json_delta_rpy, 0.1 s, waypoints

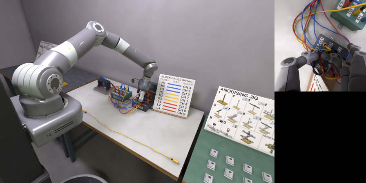R 673 -17 83, -5 19 -98, 86 51 5, 5, tips 0 -17 159, 30 94 176, 0 11 161, -30 97 175. Camera -100 -551 667, 70 52 -49, 61 -79 4

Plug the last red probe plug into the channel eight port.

{"arm": {"position": {"x": -2.5, "y": 0.0, "z": -16.1}, "rotation": {"roll": -0.4, "pitch": 0.5, "yaw": -0.1}, "grip": 0.00, "thumb": {"thumb_x": 0.0, "thumb_y": 20.7, "thumb_z": -14.3}, "index": {"index_x": 0.0, "index_y": 1.1, "index_z": 0.1}, "middle": {"middle_x": 0.0, "middle_y": -31.6, "middle_z": -23.8}, "ring": {"ring_x": 0.0, "ring_y": -2.3, "ring_z": 0.7}}}
